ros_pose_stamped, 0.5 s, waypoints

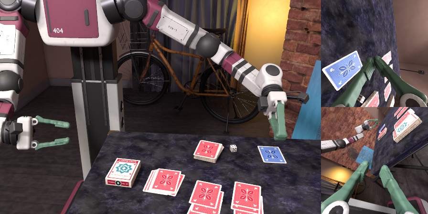R 403 55 71, -32 94 -13, 37 -1 -93, 26. L 369 659 75, 84 3 -54, 54 2 84, 0. Camera 1128 398 481, -91 -9 -40, -9 100 0
right_pose: {position: {x: 0.4027, y: 0.0554, z: 0.0708}, orientation: {x: -0.710, y: -0.252, z: -0.009, w: 0.658}}
right_gripper: {position: 0.0261}
left_pose: {position: {x: 0.3692, y: 0.6592, z: 0.0751}, orientation: {x: 0.610, y: 0.631, z: 0.344, w: 0.334}}
left_gripper: {position: 0.0000}

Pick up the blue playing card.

right_pose: {position: {x: 0.3870, y: 0.0480, z: 0.0462}, orientation: {x: -0.703, y: -0.065, z: 0.063, w: 0.705}}
left_pose: {position: {x: 0.3693, y: 0.6593, z: 0.0750}, orientation: {x: 0.610, y: 0.631, z: 0.344, w: 0.334}}
left_gripper: {position: 0.0001}
